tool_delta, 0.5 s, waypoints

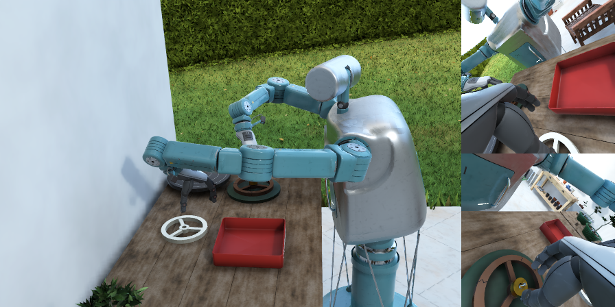R 37 703 1540, 1 100 0, 16 0 -99, 38, tips 15 20 124, 23 73 125, 6 74 125. L -141 674 1239, 0 100 0, -83 0 -56, 88, tips 15 5 125, 24 -98 125, 7 -99 125. Base. Camera 800, -2 38 92, 100 6 0

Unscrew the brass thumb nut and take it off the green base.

R499500535500499500501t500500500i500500500m500500500 L500500500t500500500i500500500m500500500 B500500500
